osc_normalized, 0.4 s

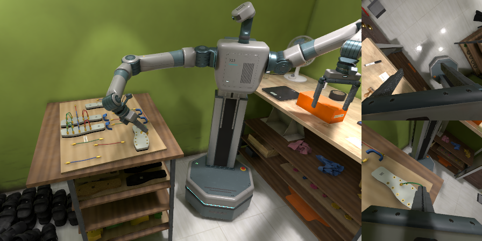R 473 -503 129, -38 50 -78, 61 77 19, 2. L 472 380 370, 0 0 -100, 0 -100 0, 128. Base. Camera 1527 -204 833, -86 -9 -51, -12 99 4

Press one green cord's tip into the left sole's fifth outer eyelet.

[0.019, 0.012, -0.223, -0.127, 0.184, -0.001, 1.00, 0.000, 0.000, 0.000, 0.000, 0.000, 0.000, -1.00, 0.000, 0.000, 0.000]
